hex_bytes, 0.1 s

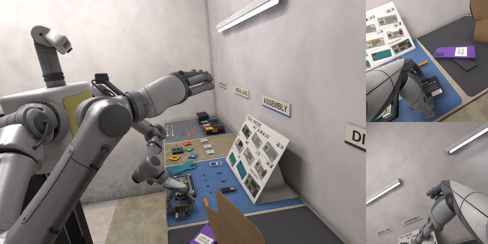R -5 76 554, 36 24 90, 88 -41 -24, 104, tips 9 -10 133, 25 112 135, 7 113 135, -11 113 131. L -86 614 771, 0 97 -26, -100 -1 -3, 31, tips 14 -18 123, 16 -82 124, 7 -47 80, -11 -44 71. Base. Camera 628, -4 28 96, 99 13 0

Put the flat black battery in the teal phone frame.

800800800800800800000800800800800800800800800800800800800800800800800800800D968067DD7FA80881D7F88018017E28008007EC800800800
